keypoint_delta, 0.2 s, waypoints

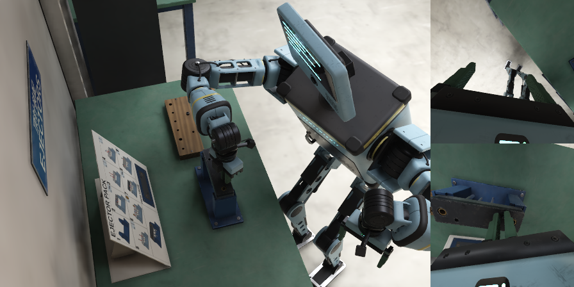R 15 1343 962, 0 100 0, 61 0 -79, 11. L 373 1232 643, 1 100 0, -74 0 67, 110. Base. Camera 1510, -1 77 64, 100 1 0

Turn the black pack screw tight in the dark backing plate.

R501501500522500495477500504 L501500500499500501498501500 B500500500
